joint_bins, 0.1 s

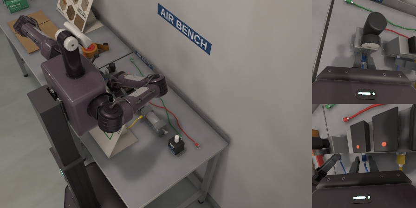R joints 80 -10 -119 93 -35 -31 6, 337 227 53, 27 48 -83, 0 -87 -50, 27. L joints 61 103 -119 126 4 -16 -91, 344 363 58, 60 -15 -79, 0 -98 19, 14. Torso joints 830. Base. Camera -245 -933 1513, 38 50 -78, 80 -60 1

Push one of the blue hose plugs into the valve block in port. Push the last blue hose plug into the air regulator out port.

128 128 128 128 128 128 128 62 128 127 127 128 129 127 128 0 128 128 128 128
